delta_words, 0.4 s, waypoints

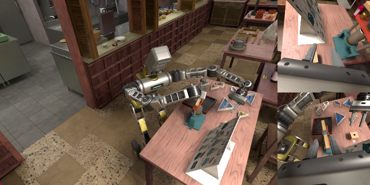R 351 671 845, 41 62 67, 85 0 -53, 35. L 590 822 853, -64 65 -42, -55 -1 83, 43. Base. Camera 1009, -4 60 80, 100 6 0

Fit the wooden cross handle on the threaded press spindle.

done
